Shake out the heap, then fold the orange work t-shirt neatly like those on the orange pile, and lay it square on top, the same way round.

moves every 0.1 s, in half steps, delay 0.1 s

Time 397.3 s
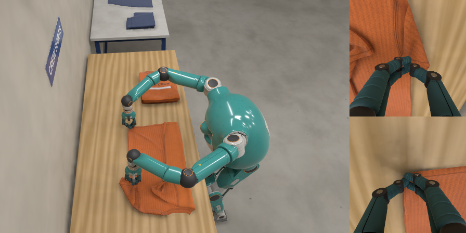C546 R435888590500600500599500515000t500495645i512501647m488504645e490813638 L452877478493600499401493493000t500500643i512500645m488499645e523815445

Lt500503501i500497501m500498501
Lt500505502i500495502m500497502
Lt500505501i500496502m500497501
Li500496502m500497501
hold
Li500495502m500496501
L500502500t500506501i500493502m500494501
L500504500500498500500t500516503i500484504m500485503
L502506501t500528503i500474503m500474503
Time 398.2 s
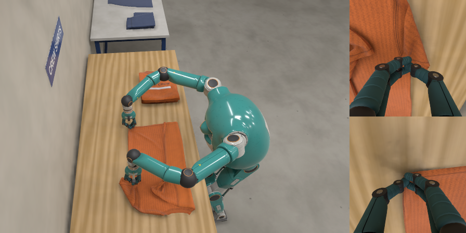C546 R435888590500600500599500515000t500495645i512501647m488504645e490813638 L452877478493600499401493493000t500501642i512500645m488499645e523815445

L500508503500496500500t500529503i500470503m500469503
L500508503500494500500t500521500i500478500
L500508503501494498500t500510500i500488500m500489500
L502508501501494498500m500497499
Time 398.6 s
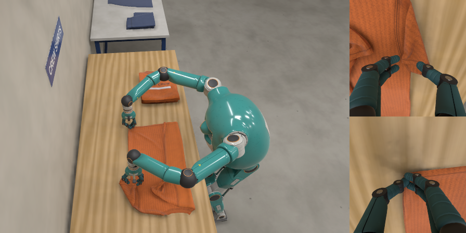C546 R435888590500600500599500516000t500495645i512501647m488504645e490813638 L452878478493600499401493490041t500530644i512472648m488471648e523815445

L502508501500494500500t500500501i500499500
L500508503500496500500i500501499m500501499
L500506503500496500500
L502504501t500499500
